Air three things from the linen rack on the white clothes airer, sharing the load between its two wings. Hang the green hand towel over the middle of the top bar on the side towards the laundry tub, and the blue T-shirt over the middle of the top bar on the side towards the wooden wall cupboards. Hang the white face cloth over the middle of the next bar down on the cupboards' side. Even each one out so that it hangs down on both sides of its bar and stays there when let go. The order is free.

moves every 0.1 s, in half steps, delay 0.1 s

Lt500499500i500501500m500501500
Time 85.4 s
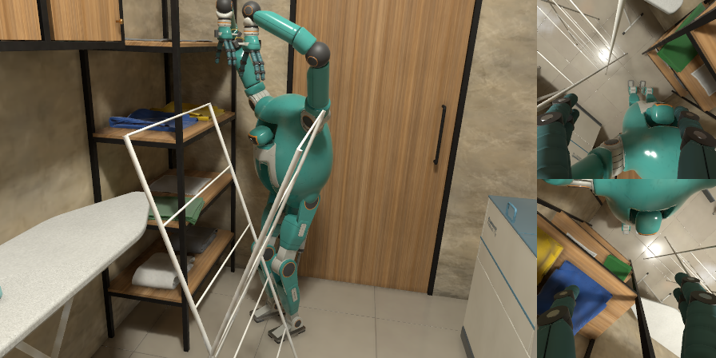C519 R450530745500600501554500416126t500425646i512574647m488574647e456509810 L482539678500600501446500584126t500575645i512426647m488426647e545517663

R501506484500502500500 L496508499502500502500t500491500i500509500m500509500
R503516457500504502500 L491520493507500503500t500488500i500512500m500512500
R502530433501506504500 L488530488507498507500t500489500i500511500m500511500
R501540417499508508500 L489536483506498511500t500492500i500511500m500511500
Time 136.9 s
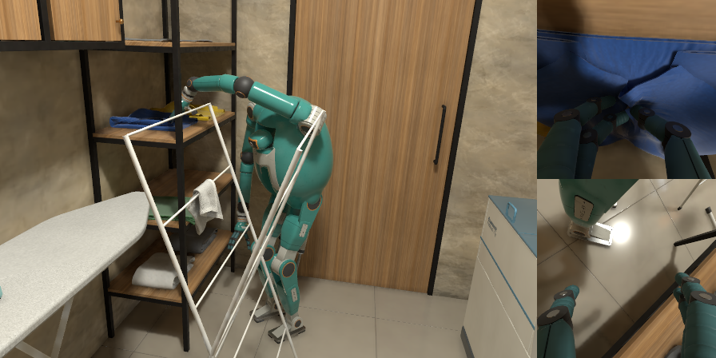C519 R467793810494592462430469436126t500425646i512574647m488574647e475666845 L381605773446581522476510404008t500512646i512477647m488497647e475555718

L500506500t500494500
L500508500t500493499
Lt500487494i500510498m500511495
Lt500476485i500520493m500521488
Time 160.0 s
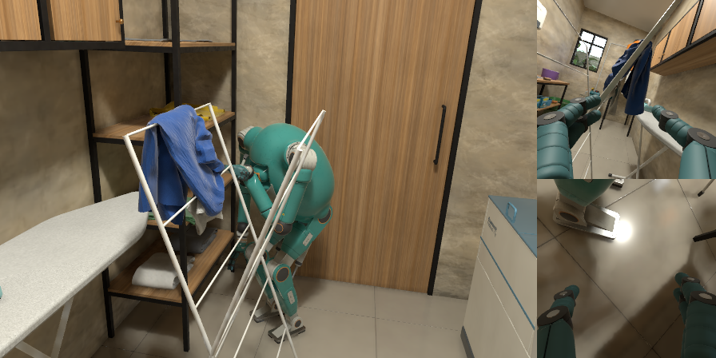C519 R467825810494592462430469436126t500425646i512574647m488574647e473698846 L463636674474469408409476534069t500544645i512457646m488457646e521708701

L440496542487534494500
L438492544489534494500e490496475
L438490546491536493500e484494476
L438490546491536491500
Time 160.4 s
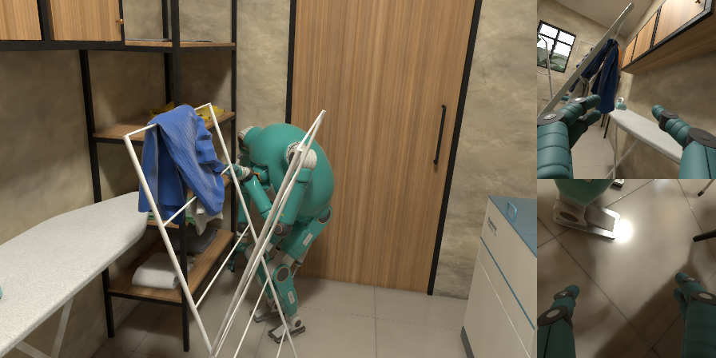C519 R467825810494592462430469436126t500425646i512574647m488574647e473698846 L447635685448462423422484560069t500544645i512457646m488457646e519708695

L438490546493536491500
L438492546493536491500
L438494546492536489500e475492484
L439496548494534487500e471490480
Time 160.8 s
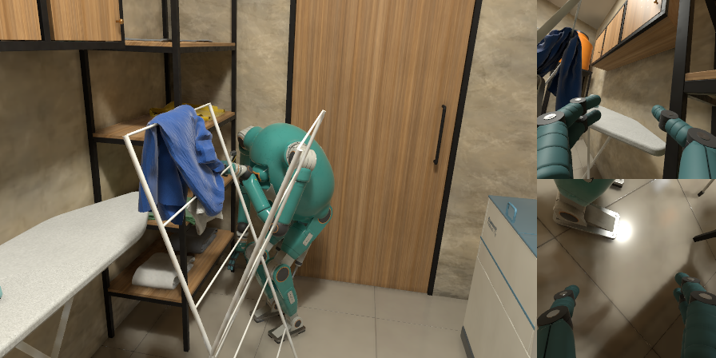C519 R467825810494592461430469436126t500425646i512574647m488574647e473698846 L435633694430462439437492577069t500544645i512457646m488457646e516707694

L441496550494534487500
L445498551492534489500
L448498553490536489500e470486474
L450496556491536491500e467482469
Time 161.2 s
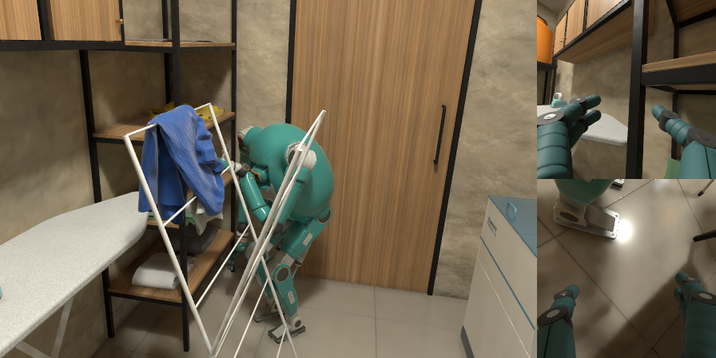C519 R467825810494592461430469436126t500425646i512574647m488574647e473698846 L421633707412467464462503592069t500544645i512457646m488457646e508703689

L452494558491536493500e464478467
L452498556489536494500e466474463
L449504552489534494500e467472457
L441516548487534492500e468468450
